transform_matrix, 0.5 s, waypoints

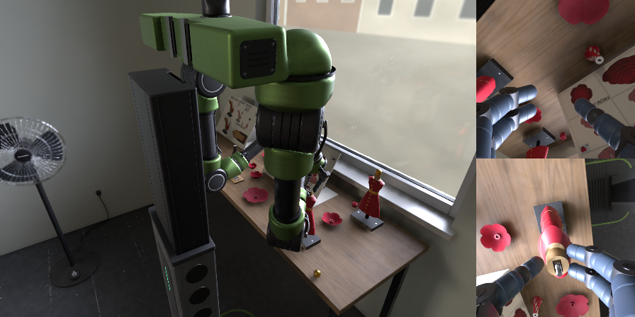R 430 53 1057, -6 1 -100, -100 6 6, 25, tips 0 -21 145, 12 21 146, -12 20 146. L 475 279 1032, 13 -12 -98, 64 77 0, 41, tips 0 30 146, 12 -29 146, -12 -28 147. Base. Camera -261 -643 1737, 41 77 -49, 88 -48 -2
right matrix: -0.057 -0.996 -0.063 0.430 -0.998 0.057 0.006 0.053 -0.003 0.063 -0.998 1.057; gripper: 0.025; thumb: 0.000 -0.021 0.145; index: 0.012 0.021 0.146; middle: -0.012 0.020 0.146
left matrix: -0.756 0.642 0.132 0.475 0.631 0.767 -0.115 0.279 -0.175 -0.004 -0.985 1.032; gripper: 0.041; thumb: 0.000 0.030 0.146; index: 0.012 -0.029 0.146; middle: -0.012 -0.028 0.147
base: 0.000 0.000 0.000

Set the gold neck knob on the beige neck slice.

right matrix: -0.057 -0.996 -0.063 0.430 -0.998 0.057 0.006 0.010 -0.002 0.063 -0.998 1.114; gripper: 0.018; thumb: 0.000 -0.016 0.145; index: 0.012 0.015 0.146; middle: -0.012 0.016 0.146
left matrix: -0.830 0.554 0.067 0.414 0.536 0.825 -0.181 0.197 -0.155 -0.115 -0.981 1.000; thumb: 0.000 0.030 0.145; middle: -0.012 -0.028 0.146
